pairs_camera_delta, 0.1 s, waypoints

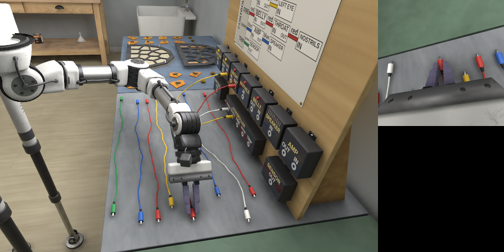R 9 216 648, 7 100 -7, -99 6 -16, 12. Base. Camera 574, 5 -81 -58

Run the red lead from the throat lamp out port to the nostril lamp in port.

position x=+11 y=-54 z=+10 rotation rx=+0.6 ry=-9.0 rz=-6.5 grip=-11 | base forward=+0 left=+0 turn_left=+0.0
